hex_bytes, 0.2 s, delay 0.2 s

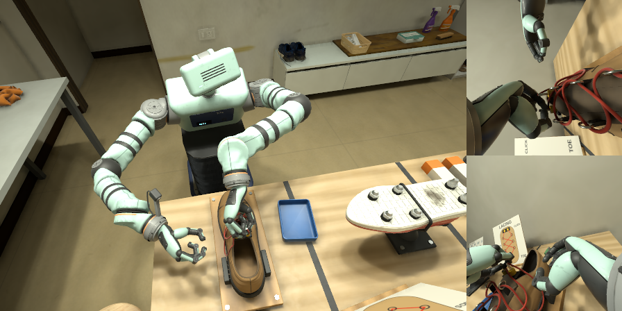R -96 567 234, 94 31 15, 18 -7 -98, 6, tips 15 26 91, 15 53 92, 5 36 62. L 8 559 253, 54 68 -50, 53 18 83, 0, tips 12 -34 89, 16 -43 91, 6 -37 53. Base. Camera 705, -4 74 67, 100 6 0

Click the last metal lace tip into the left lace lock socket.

800800800800800800EDD80080080080080080080080080081880881B800800800FF6800800800800800800800800800800800800
